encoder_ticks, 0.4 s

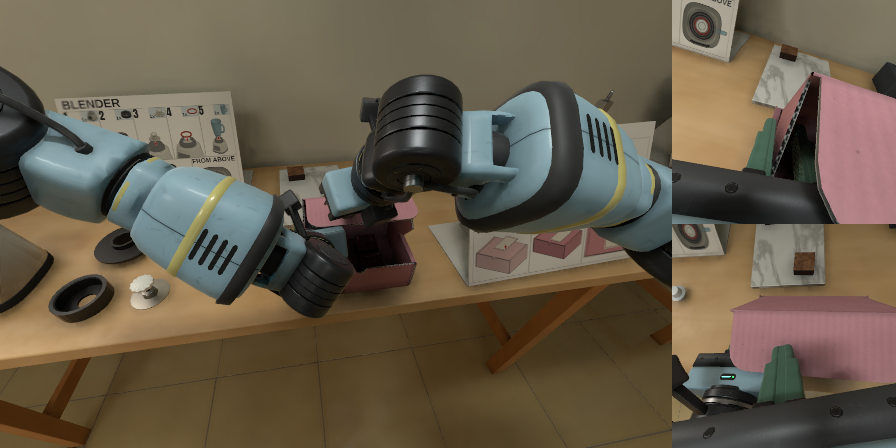R joints 116 24 -73 114 -117 90 63, 522 -19 213, 53 23 -81, 39 -92 0, 0. L joints 137 9 -124 113 -142 87 131, 574 57 124, 88 16 -45, 20 -98 4, 18. Torso joints 390. Base. Head 0 43. Camera 203 0 478, 73 0 -68, 0 -100 0
3367,2322,1219,3345,711,3073,2763,0,3607,2147,633,3330,434,3036,3539,18,390,0,0,2048,2048,2535

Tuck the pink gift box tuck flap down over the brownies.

3366,2322,1218,3342,711,3072,2761,0,3625,2142,668,3392,468,3095,3555,18,390,0,0,2048,2047,2535
